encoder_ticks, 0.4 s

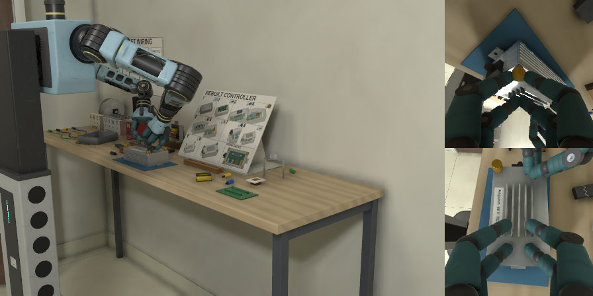R joints 53 50 -86 111 80 -46 53, 380 -48 77, 0 58 -82, 100 1 0, 16, tips 19 -16 131, 19 16 131, -19 15 131, -19 -16 131. L joints 72 32 -100 83 -71 68 -2, 410 64 76, -36 -35 -87, 71 -71 -1, 10, tips 19 13 130, 19 -14 130, -19 -3 130, -19 6 129. Torso joints 811. Base. Camera -717 -1578 461, 68 70 -21, 72 -69 -1
2656,2613,1070,3310,2954,1522,2651,16,19,-16,131,19,16,131,-19,15,131,-19,-16,131,2871,2412,911,2995,1239,2817,2024,10,19,13,130,19,-14,130,-19,-3,130,-19,6,129,811,0,0,2048

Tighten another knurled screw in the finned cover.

2649,2609,1066,3298,2955,1531,2641,16,19,-16,131,19,16,131,-19,17,132,-19,-23,133,2872,2401,912,2980,1240,2834,1997,0,19,-16,113,19,27,99,-19,34,97,-19,-31,99,810,0,0,2048
